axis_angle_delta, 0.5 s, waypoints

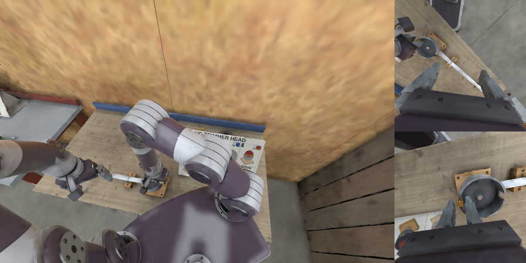R 306 37 125, 0 0 -100, 57 82 0, 26. L 319 244 322, 0 0 -100, 0 100 0, 94. Base. Camera 9 -28 886, 53 -24 -81, -41 -91 0

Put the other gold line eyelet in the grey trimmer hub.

right position: 6.5 -7.2 13.1; rotation: -0.02 0.01 -1.00 19.0; gripper: 4.0
left position: 0.0 0.0 0.0; rotation: 0.93 -0.37 -0.01 0.1
base: 0.0 0.0 0.0
